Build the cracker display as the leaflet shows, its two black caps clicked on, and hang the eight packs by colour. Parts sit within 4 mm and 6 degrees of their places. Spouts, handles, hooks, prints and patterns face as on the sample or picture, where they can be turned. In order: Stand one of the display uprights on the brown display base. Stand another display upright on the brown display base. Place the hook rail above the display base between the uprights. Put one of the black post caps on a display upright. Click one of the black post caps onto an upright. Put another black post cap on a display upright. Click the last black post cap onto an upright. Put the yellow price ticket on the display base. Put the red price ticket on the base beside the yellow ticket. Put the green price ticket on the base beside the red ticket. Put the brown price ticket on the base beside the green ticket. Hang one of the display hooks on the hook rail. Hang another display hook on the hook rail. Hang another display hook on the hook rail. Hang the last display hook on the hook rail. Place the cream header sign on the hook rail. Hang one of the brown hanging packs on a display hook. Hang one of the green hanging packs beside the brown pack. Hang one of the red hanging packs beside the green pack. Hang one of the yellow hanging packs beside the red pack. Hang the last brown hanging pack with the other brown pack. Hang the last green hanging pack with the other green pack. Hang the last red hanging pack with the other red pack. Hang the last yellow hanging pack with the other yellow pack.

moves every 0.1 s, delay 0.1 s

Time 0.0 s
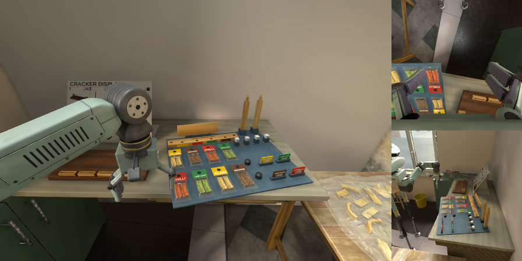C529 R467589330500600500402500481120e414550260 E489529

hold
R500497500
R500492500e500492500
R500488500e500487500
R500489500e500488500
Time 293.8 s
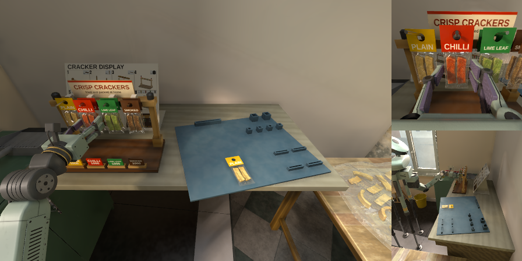C535 R409579372501501600600500499056e422636242 E480536

hold
hold
R500500500500500500505
hold
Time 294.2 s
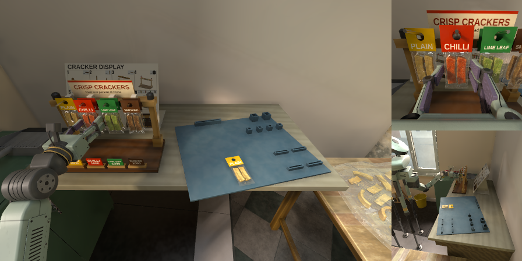C535 R409580372501501600600500499057e422636242 E480536

hold
hold
hold
hold
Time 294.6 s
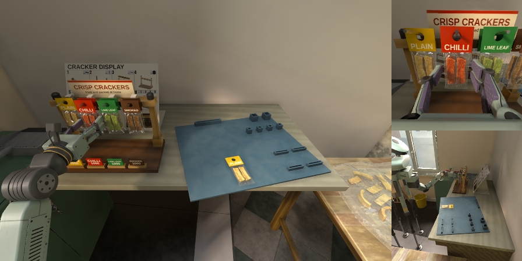C535 R409580372501501600600500499062e422636242 E480536

R500500493
R500500484
R501500475
R506500470498500500500
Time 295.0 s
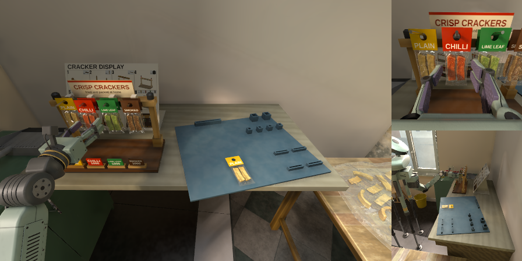C535 R409580369501501600600500499062e423637240 E480536

R515500471494500500500
R526500477490500499509e495490482
R538499486486499498500
R548500493483499498500
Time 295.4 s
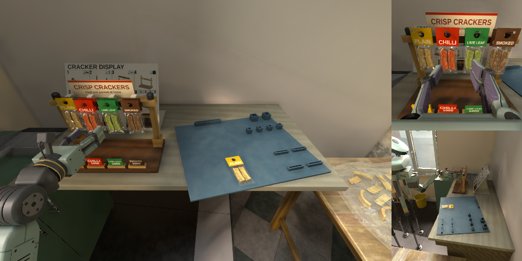C535 R417580356500511599600499500063e424638232 E480536

R552499498481499498500
R551499498481499497500
R552499498481499497500
R552500498481500497500
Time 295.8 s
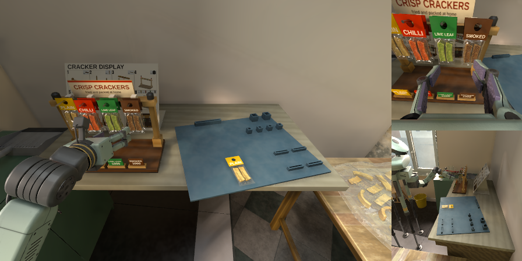C535 R439579355499537593600496502071e413621236 E480536

R554500498481500497500
R554500498481499497500
R555500498480499498500
R556501499480499498500
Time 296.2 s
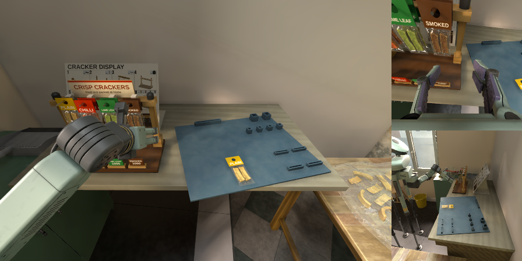C535 R462579354500561579600493506071e405596253 E480536

R555502499482498498500
R555503499482498498500
R556503499482498498500
R555503499482499498500e532451547
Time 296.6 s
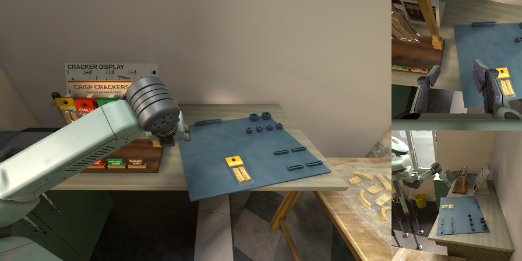C535 R485580353500580560599493510071e410571278 E480536

R554505499482499498500e535452539
R555507498482498498500
R554511499483498498500
R554515499482498499500
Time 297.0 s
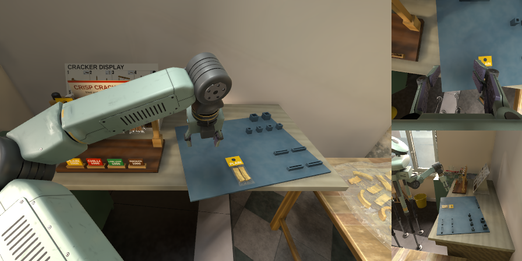C535 R509583353500593537599494515071e425552297 E480536

R551518498483498499500
R551521498483498499500
R545524498485498499500
R539527498487498499500
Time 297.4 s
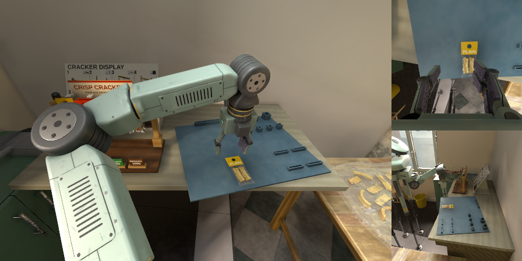C535 R530591352499599512598498519071e444548315 E480536

R527528499491498499500e522517520
R515527500495499499500e510518513
R506522500
R501515499
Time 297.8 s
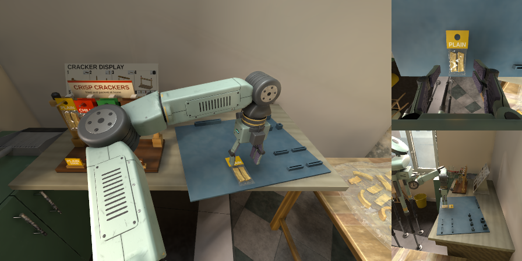C535 R541603351500600500598500522071e455554324 E480536

R499507500
hold
R500500500
hold
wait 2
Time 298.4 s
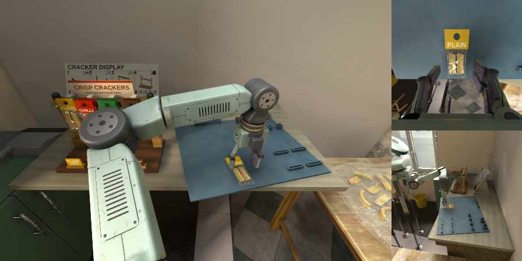C535 R541605351500600500598500522071e455556324 E480536

R500506500
R500513500
R500520500
R500523500
R501520500
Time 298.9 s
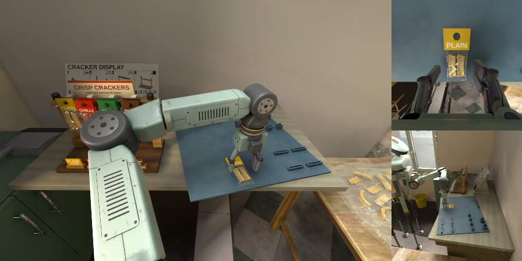C535 R541610351500600500598500522071e455558325 E480536

R500514500
R500507500
R500502500
hold
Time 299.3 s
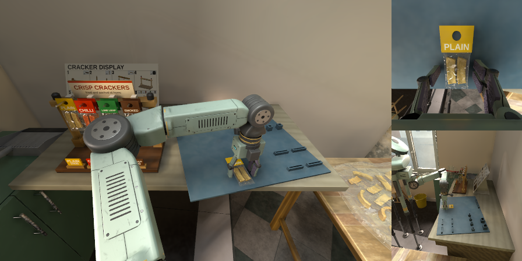C535 R541617351500600500598500522071e454561325 E480536

R500500500500500500485
hold
hold
hold
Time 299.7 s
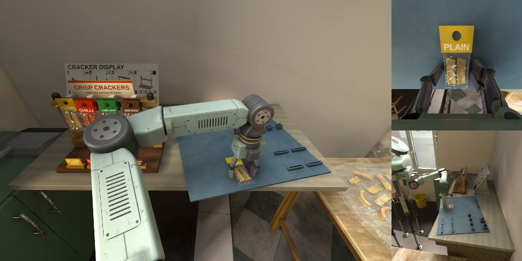C535 R541617351500600500598500522059e454561325 E480536

hold
hold
R500492500
R500483500
R498473500
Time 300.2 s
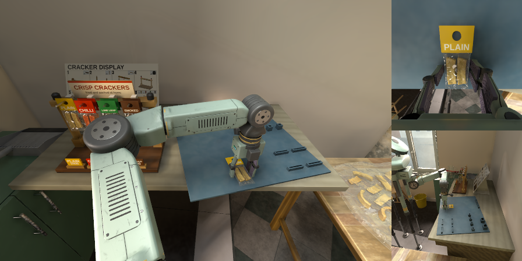C535 R541616351500600500598500522056e454560325 E480536

R494467500501501500500
R485465500504501500500
R474468499508501500500e478487482
R461475499512501501500
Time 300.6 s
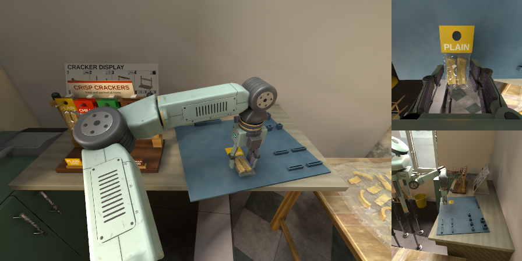C535 R538603351500600503598499521056e452554322 E480536

R450480500514502501500
R445483500515502501500
R445484499516503501500
R444484499516503501500e454512451
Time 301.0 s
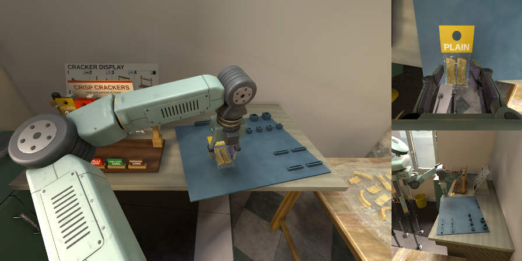C535 R519593351500597523598496518056e435551308 E480536

R445484499516502501500e458518450
R444486500516502501500
R444487499516502502500
R443489498516502502500
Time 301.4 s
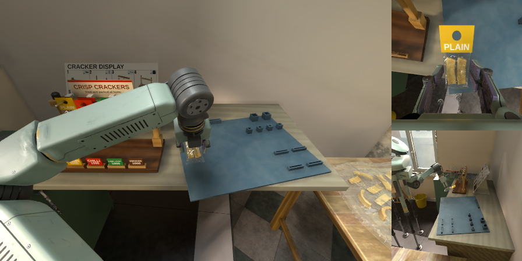C535 R495586351501589545599493513056e416558286 E480536

R444491498517501501500
R442493498517501501500
R443494497517502502500
R443495498517502503500
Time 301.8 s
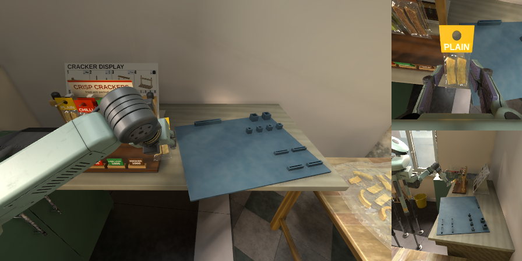C535 R471582350501575566599492508056e405574260 E480536

R443496499517501502500
R442497500517501502500
R443497500517501502500
R443497501518501503500
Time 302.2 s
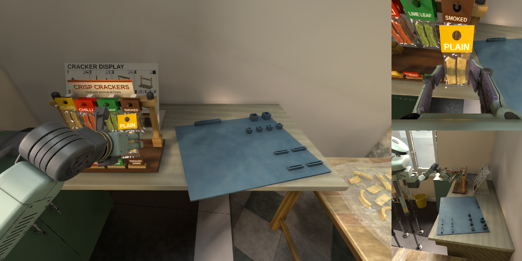C535 R446580349501557582600493504056e406598237 E480536

R441497502518500503500
R443497503518500503500
R443498503518500503500
R442498503519501503500
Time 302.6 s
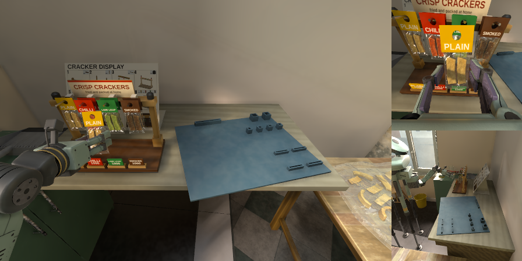C535 R422579350500534594600496501056e415620227 E480536

R444498503518501503500
R451498508516500502500
R460499515513500502500
R474499522508500501500
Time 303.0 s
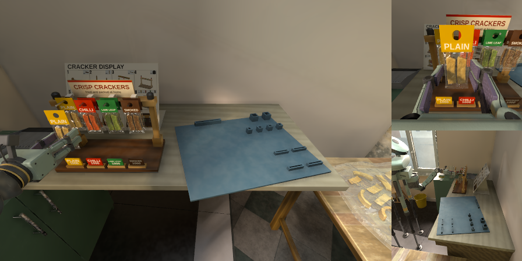C535 R398578352501508600600499499056e422634229 E480536

R487499525505499501500
R496499522
R500500517
R501499509
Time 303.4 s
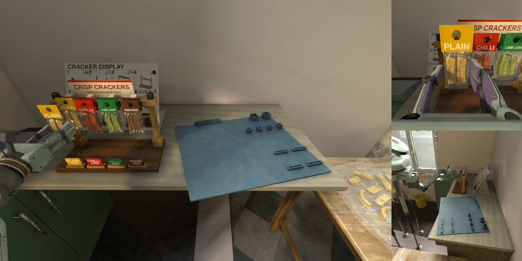C535 R391578361501500600600501499056e421634236 E480536

hold
hold
hold
hold
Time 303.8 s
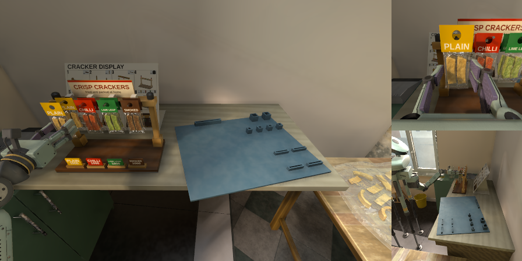C535 R391578364500500600600501500056e420634238 E480536

R500501504
R499502508499500499500
R500503512
R500502513
R500502513
